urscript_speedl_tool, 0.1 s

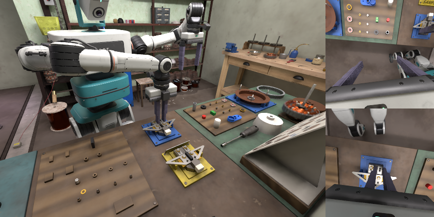R 0 410 576, 0 100 0, 87 0 49, 21. L 154 226 842, 0 100 0, -74 0 -68, 128. Base. Camera 444, 1 52 85, 100 -2 0

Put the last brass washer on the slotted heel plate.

speedl(in_tool([0.000, 0.000, -0.042, 0.00, 0.00, 0.00]), a=5) # right
rq_move(196) # right
speedl(in_tool([0.000, 0.000, 0.000, 0.00, 0.00, 0.00]), a=5) # left
rq_move(0) # left
set_base([0.000, 0.000, 0.00])
